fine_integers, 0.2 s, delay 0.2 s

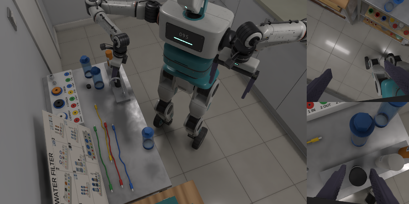R 348 -299 968, 10 -24 -97, -91 -41 1, 58. L 325 296 1228, 0 0 -100, 0 -100 0, 128. Base. Camera 989 378 1962, -49 -32 -81, -55 84 0
34764,-29913,96755,24967,-16217,3212,5781,32512,29645,122797,31414,3,3,12800,0,0,0

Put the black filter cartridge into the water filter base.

34750,-29889,95229,25000,-16218,3239,5781,32497,29662,122792,31416,3,3,12800,-1,5,3
